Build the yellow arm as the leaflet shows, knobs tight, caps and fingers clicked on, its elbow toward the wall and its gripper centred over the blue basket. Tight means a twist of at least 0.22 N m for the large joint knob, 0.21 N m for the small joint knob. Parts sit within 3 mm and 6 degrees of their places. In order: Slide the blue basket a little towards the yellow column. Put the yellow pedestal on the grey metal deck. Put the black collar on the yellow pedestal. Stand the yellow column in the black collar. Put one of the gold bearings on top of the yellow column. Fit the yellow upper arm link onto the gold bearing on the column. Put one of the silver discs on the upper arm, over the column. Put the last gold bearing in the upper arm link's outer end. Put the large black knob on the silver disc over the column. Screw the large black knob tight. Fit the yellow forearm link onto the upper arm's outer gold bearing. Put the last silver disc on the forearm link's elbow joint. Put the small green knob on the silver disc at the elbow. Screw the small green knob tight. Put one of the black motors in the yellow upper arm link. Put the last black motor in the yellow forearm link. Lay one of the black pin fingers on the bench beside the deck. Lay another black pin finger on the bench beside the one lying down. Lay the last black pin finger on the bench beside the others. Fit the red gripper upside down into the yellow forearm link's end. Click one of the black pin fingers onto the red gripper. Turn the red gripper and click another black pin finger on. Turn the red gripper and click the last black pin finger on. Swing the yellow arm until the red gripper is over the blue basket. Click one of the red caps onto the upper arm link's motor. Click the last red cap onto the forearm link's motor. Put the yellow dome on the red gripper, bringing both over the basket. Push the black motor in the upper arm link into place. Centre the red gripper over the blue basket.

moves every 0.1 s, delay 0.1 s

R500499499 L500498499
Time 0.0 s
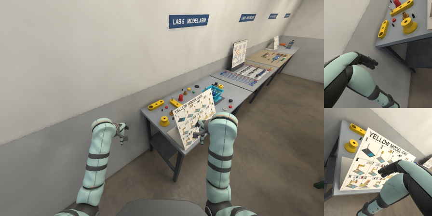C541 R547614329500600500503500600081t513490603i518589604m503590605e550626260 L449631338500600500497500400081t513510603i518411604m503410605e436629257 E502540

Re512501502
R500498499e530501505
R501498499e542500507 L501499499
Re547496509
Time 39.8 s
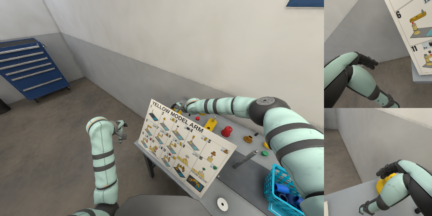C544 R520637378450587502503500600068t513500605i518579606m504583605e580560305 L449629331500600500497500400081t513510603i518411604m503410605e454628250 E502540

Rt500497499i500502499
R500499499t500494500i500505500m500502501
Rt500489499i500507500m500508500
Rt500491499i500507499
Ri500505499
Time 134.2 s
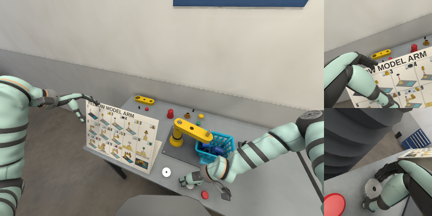C544 R534657279500600499400500502052t513507605i520572605m505571605e608561291 L427583328542591495488500401081t513510603i518411604m503410605e386598262 E502540

Rt500503500i500498500m500499500
Rt501516498i500492500m500492499
Rt502529493i499486498m500486497
Rt503534489i499483497m500483495
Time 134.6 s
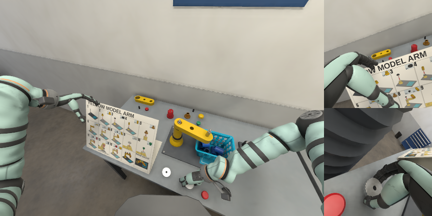C544 R534657279500600499400500502038t513515604i520565605m505566605e608561291 L427583328542591495488500401081t513510603i518411604m503410605e386598262 E502540

R500498499i498484496
R500492499t503533488i498481495m499481494
R500486499t502526493i498485497m499484496
R500485499t501518495i499490498m500488497
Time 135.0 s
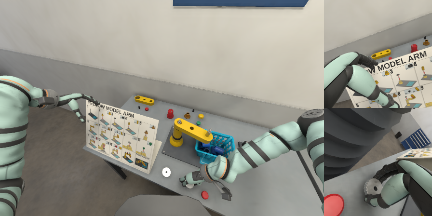C544 R534655279500600499400500502035t513516604i520563605m505565605e608560291 L427583328542591495488500401081t513510603i518411604m503410605e386598262 E502540

R501487499t500516497i499492499m500491498
R501492499t500513497i499494499m500492498
Rt500511498i500495499m500493498
Rt500511498
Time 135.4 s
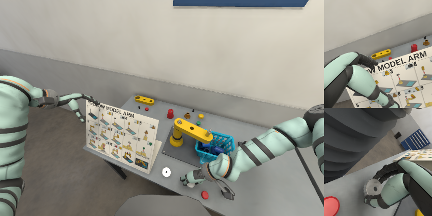C544 R535651279500600499400500502036t513515604i520563605m505564605e608555291 L427583328542591495488500401081t513510603i518411604m503410605e386598262 E502540

Rt500513498
Rt501516497i499493499m500492498
Rt501518496m500491498
hold
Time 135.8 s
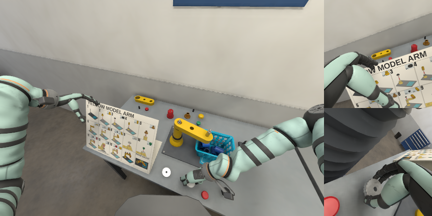C544 R534651279500600499400500502036t513515604i520563605m505564605e608555291 L427583328542591495488500401081t513510603i518411604m503410605e386598262 E502540

hold
Ri499492499
hold
hold
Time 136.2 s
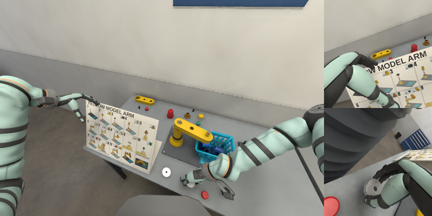C544 R534651279500600499400500502036t513515604i520563605m506565605e608555291 L427583328542591495488500401081t513510603i518411604m503410605e386598262 E502540

hold
Re508507493
Rt501516497i499493499e515514486
Re516515484
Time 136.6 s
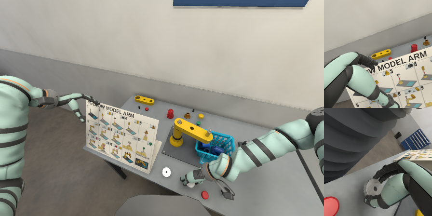C544 R535651279500600499400500502036t513515604i520563605m506565605e610556290 L427583328542591495488500401081t513510603i518411604m503410605e386598262 E502540

R501499499501500500500e516516483
Re516519481
Re516522478
Re515524475
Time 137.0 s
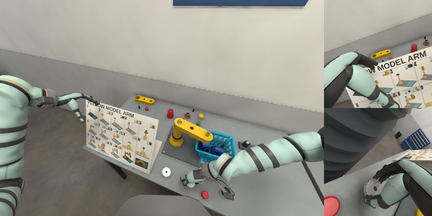C544 R534651279500600499400500502036t513515604i520563605m506565605e616563282 L427582328542591495488500401081t513510603i518411604m503410605e386598262 E502540

Re514527472
Rt502520496i499491498m499489497e511526473
Rt502522495i499490498m499488497
hold
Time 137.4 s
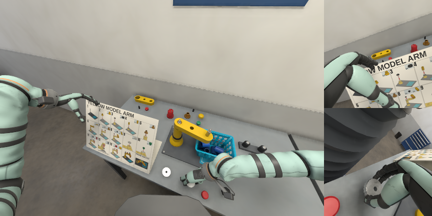C544 R535651279500600499400500502036t513515604i520563605m505564605e622575271 L427582328542591495488500401081t513510603i518411604m503410605e386598262 E502540

Rt501518496i499492498m500490497
Rt501514497i499494499m500492498
R500498500
R497491504t501515497
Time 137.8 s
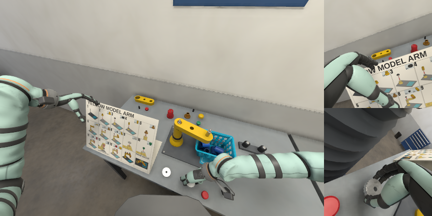C544 R535651279500600500400500502036t513515604i520563605m505564605e623575270 L427583328542591495488500401081t513510603i518411604m503410605e386598262 E502540

R491482510t501517497i499493499m500491498
R485473518500498500500e490488519
R482466524500497500500
R480464526500496500500
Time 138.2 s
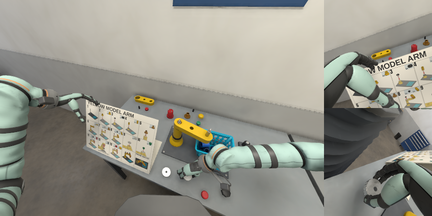C544 R530642286500600500400500500036t514515604i520563605m505564606e620572275 L427583328542591495488500401081t513510603i518411604m503410605e386598262 E502540

R479463526500496500500t501516497m500491497
R481463526500496500500
R484463527500495500500
R487462528500495501500
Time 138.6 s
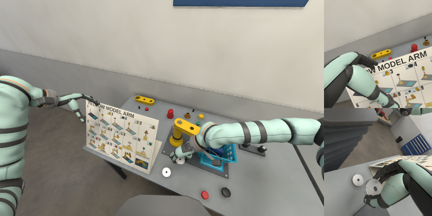C544 R522628296500600499400500495036t514515605i520563605m505564605e613561286 L427583328542591495488500401081t513510603i518411604m503410605e386598262 E502540

R491461530500495501500
R496462531500495500500t500518496i499492498m500490497
R501462531500495500500t500521495i499490498m500489497
R505463531500495500500t501523494i499489498m500488497
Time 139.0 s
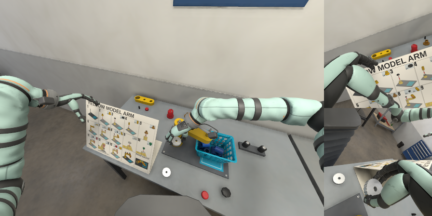C544 R518612310500600499401500487036t514515604i520563605m505564605e607552292 L427583328542591495488500401081t513510603i518411604m503410605e386598262 E502540

R508464532500495500500t501524494
R510466534500496500500
R511469536501497500500t501522494
R510486531501498500500t502521495i499491498
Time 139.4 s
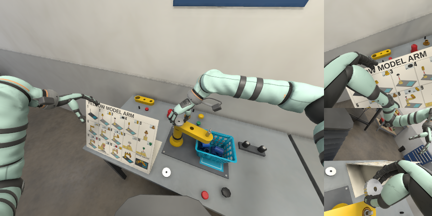C544 R521595327500600499402500479036t513515604i520562605m505564605e604546294 L427583328542591495488500401081t513510603i518411604m503410605e386598262 E502540

R507508522500499500500
R505520512t501519496m500489497
R502521503t501518496i499492499m500490497
R501515499t501517496
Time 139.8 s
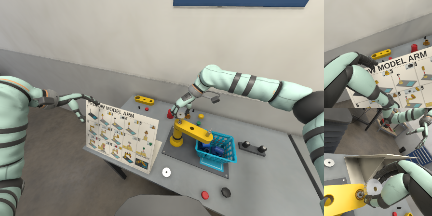C544 R524598336500600499403499477036t513515605i520563605m505564605e601549296 L427583328542591495488500401081t513510603i518411604m503410605e386598261 E502540

Rt500512498i499495499m500493498
hold
Rt500513498
Rt501516497i499494499m500492498
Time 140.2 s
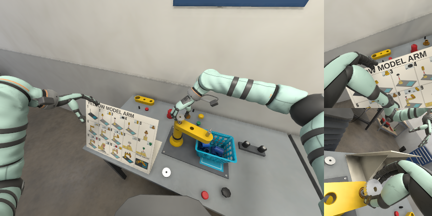C544 R524601336500600499403500477036t513514605i520563605m505564605e601551296 L427583328542591495488500401081t513510603i518411604m503410605e386598262 E502540

R501503498501500500500t501517497i499493499m500491498
R502508497
R502509497
R501509498
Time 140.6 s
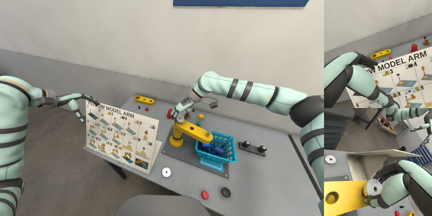C544 R524604335500600500403500477036t513515605i520563605m505564605e601553296 L427583328542591495488500401081t513510603i518411604m503410605e386598262 E502540

R500509498e497502502
R500508499e497502502
R501505499
hold
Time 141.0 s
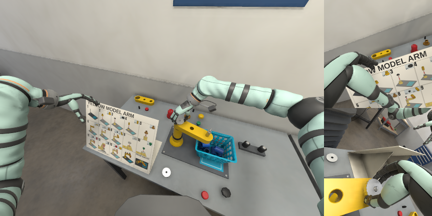C544 R524608335500600500403500477036t513515605i520563605m505564605e601554296 L427583328542591495488500401081t513510603i518411604m503410605e386598262 E502540

hold
Rt501516497
Rt500507499i500497500m500496499
Rt500499500i500501500m500501500
Rt500499500i500501500
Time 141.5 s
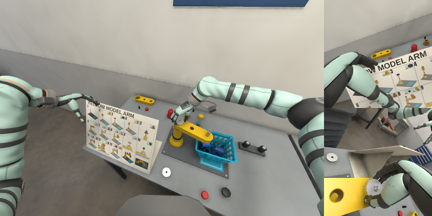C544 R524608335500600500403500477036t513515605i520563605m505564605e601555296 L427583328542591495488500401081t513510603i518411604m503410605e386598262 E502540

Rt500499500i500502500m500502500
Rt500498500i500502500m500503500
R500499499t500497500i500504500m500504500
Rt500495500i500505500m500506500
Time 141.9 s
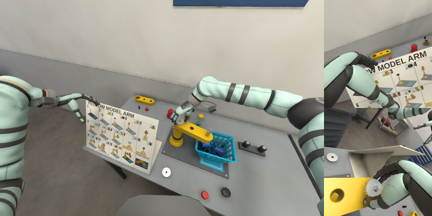C544 R524608335500600500403500477042t513512605i520566605m505567605e601555296 L427583328542591495488500401081t513510603i518411604m503410605e386598262 E502540

Rt500497500m500504500
Rm500501500
Rt500499500i500501500
R501489499t500495500i500505500m500504500
R501476500t500501500i500499500m500499500
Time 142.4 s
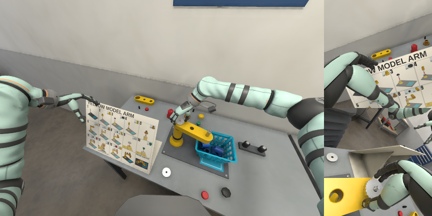C544 R524609335500600500403500477050t513508605i520570605m505571605e601555296 L427583328542591495488500401081t513510603i518411604m503410605e386598262 E502540

R504472511500503500500t500504500i500495500m500495500
R509476527500509499500t500504500i500495500m500495500
R512486536500514500500t500504500i500495500m500495500
R512496537500517500500t500504500
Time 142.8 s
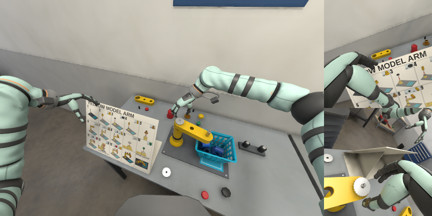C544 R525600339500600500402500481047t513509605i520568605m505569605e600550297 L427583328542591495488500401081t513510603i518411604m503410605e386598262 E502540

R512503534501518500500
R512505531501519500500t500504500i500497500m500498500
R512505529501520500500t499500500i500499500m501500500e494500504
R513504527501519499500t500501500i500501500e494497503
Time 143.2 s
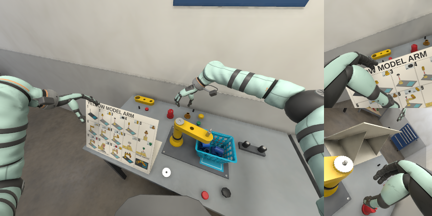C544 R531599357500600499401500510039t513513605i520564605m505565605e597550298 L427583328542591495488500401081t513510603i518411604m503410605e386598261 E502540

R514504525501519499500i500501500m501500500
R515505524501519500500m500499500
R516506522501519500500
R517507521501519500500m499500500
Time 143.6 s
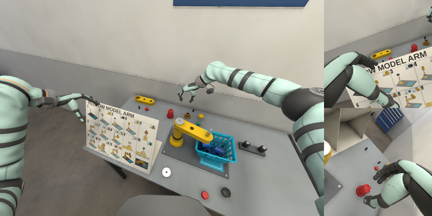C544 R537601369500600499408501538038t513514605i520564605m506565605e595550300 L427583328542591495488500401081t513510603i518411604m503410605e386598261 E502540

R516510520501519500500
R515513519501519500500
R514516518500519500500
R513519516500519499500
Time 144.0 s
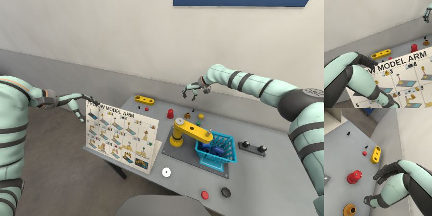C544 R544606378500600499422500563038t513514605i520564605m505565605e594551300 L427583328542591495488500401081t513510603i518411604m503410605e386598261 E502540

R511523513501519499500e491503504
R509526511501519500500
R507529508501519500500
R506532506501519499500
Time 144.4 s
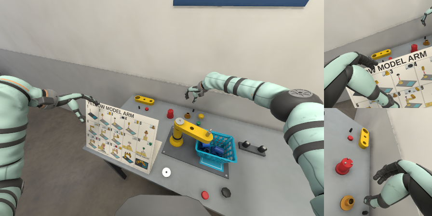C544 R548614384500600499440501580038t513514605i520564605m505565605e590553302 L427583328542591495488500401081t513510603i518411604m503410605e386598261 E502540

R504536503501519499500
R503540501500519500500
R502538500500514500500
R501532499501508500500
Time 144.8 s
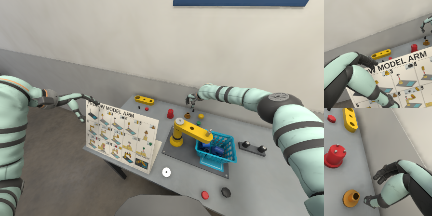C544 R550632387500600499469501595038t513514605i520564605m505565605e584557304 L427583328542591495488500401081t513510603i518411604m503410605e386598261 E502540

R501520498
hold
hold
R500499498
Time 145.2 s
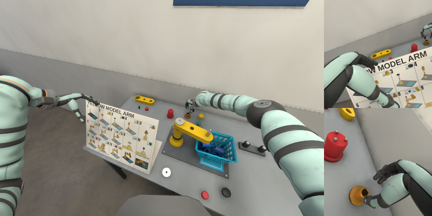C544 R550641388500600499476501597038t513514605i520564605m505565605e580563304 L427583328542591495488500401081t513510603i518411604m503410605e386598261 E502540

R500499498
hold
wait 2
R501498497
Re497497501
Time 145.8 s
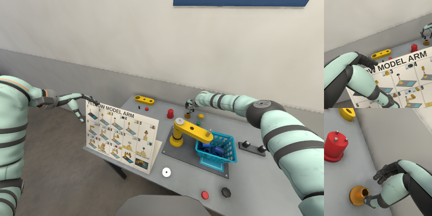C544 R550642388500600499476501597038t513514605i520564605m505565605e580563304 L427583328542591495488500401081t513510603i518411604m503410605e386598261 E502540

R501498498
hold
hold
R501506499
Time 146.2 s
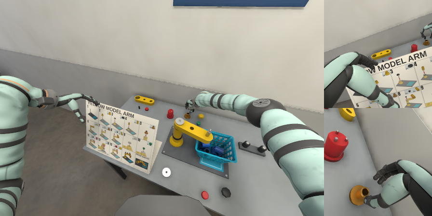C544 R550642387500600499476500597038t513514605i520564605m505565605e580562305 L427583328542591495488500401081t513510603i518411604m503410605e386598261 E502540

R501514499t500503500i500497500m500497500
R501517498501501500500t500505500i500498500m500498500
R500516499t501515497i500493499m500494499
R500514499t500503499i500498500m500499500
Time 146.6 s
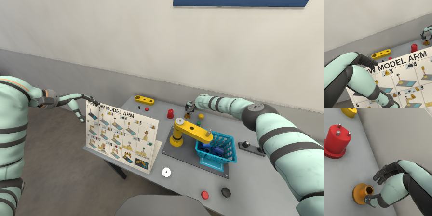C544 R550647388500600500476500597034t513517605i520563605m505563605e578567304 L427583328542591495488500401081t513510603i518411604m503410605e386598261 E502540

R500511498t500497500m500499500
R500506498
R501501498i500501500
hold
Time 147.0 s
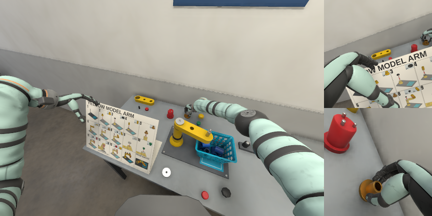C544 R550652388500600500477500597028t513520604i520560605m505561605e575573303 L427583328542591495488500401081t513510603i518411604m503410605e386598261 E502540

Rt500502500i500497500m500498500
Rt500505500i500495500m500496500
Ri500495500m500496500
Rt500504500i500495500m500496500
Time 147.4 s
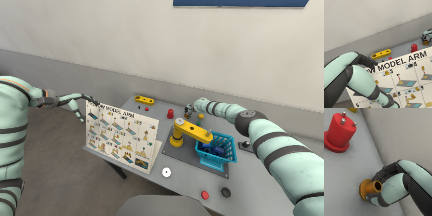C544 R550653388500600500477500597024t513521604i520557605m505558605e575573303 L427583328542591495488500401081t513510603i518411604m503410605e386598261 E502540

Rt500504500i500495500m500496500
Rm500496500
Rt500505499i500497499m500498499
Rt501518494i499491497m500492497
R500496498t503529487i498486494m500487493
